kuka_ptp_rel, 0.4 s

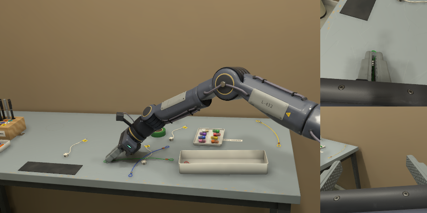R joints 14 18 2 144 106 63 5, 378 -63 216, 54 84 -7, 84 -54 4, 110. L joints 83 55 -17 44 140 -28 74, -35 938 16, -45 62 -65, 81 59 0, 5. Torso joints 521. Base. Camera -822 68 641, 73 58 -36, 60 -80 -7

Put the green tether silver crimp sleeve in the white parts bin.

R: PTP_REL {A1 0.12, A2 0.01, A3 -0.07, A4 -0.03, A5 -0.19, A6 0.10, A7 0.07}
L: PTP_REL {A1 -0.87, A2 -2.79, A3 0.43, A4 0.22, A5 0.42, A6 -4.53, A7 0.09}
L: GRIP(0.0)
